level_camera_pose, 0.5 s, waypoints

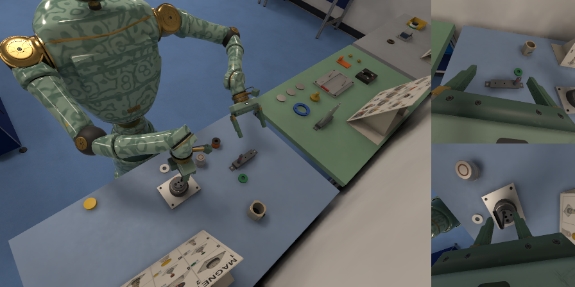R -43 732 364, 0 100 0, 50 0 -87, 42. L 224 695 557, 42 57 -71, -86 0 -51, 110. Base. Camera 855, 9 82 56, 99 -10 0
R489683341500600500550500413042 L556674389542557429414500449110 B500500500

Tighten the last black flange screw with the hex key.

R489683341500600500557500418000
